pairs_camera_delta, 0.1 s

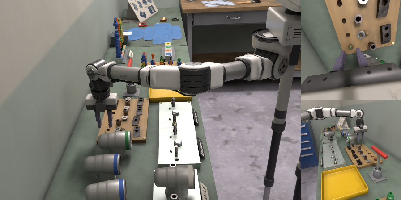R -173 91 1293, 5 88 47, 100 -2 -6, 31. Base. Camera 746, -5 -88 -46

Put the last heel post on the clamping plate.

position x=+0 y=+2 z=+1 rotation rx=-0.1 ry=-0.2 rz=+0.3 | base forward=+0 left=+0 turn_left=+0.0
